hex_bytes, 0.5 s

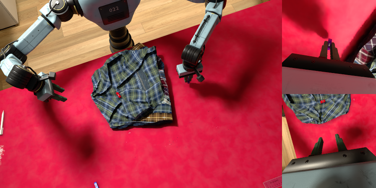R -427 899 442, 39 92 7, 38 -9 -92, 40. L 135 1062 579, 0 100 -1, -97 0 -25, 10. Camera 1108, -8 90 43, 100 9 0

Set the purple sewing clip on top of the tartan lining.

800800800800800800A1C7FE7FB406800800800FFF
